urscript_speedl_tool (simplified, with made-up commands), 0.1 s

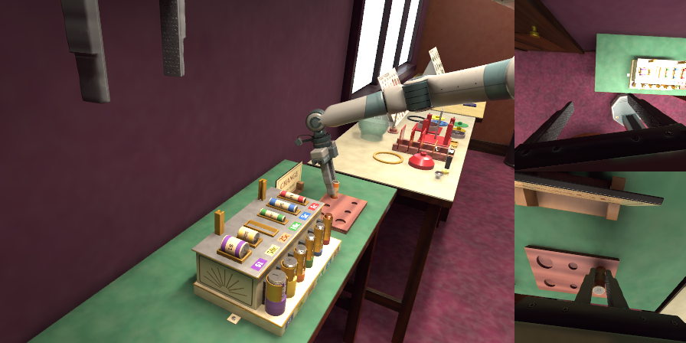R 298 640 1228, 29 94 -17, 51 0 86, 24. L -123 88 417, 0 100 0, 34 0 94, 128. Base. Camera 673, 2 43 90, 100 -4 0

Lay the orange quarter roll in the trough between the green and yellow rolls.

right: speedl(in_tool([0.000, 0.000, 0.000, 0.00, 0.00, 0.00]), a=5)
right: rq_move(227)
left: speedl(in_tool([0.000, 0.000, 0.000, 0.00, 0.00, 0.00]), a=5)
left: rq_move(0)
set_base([0.000, 0.000, 0.00])
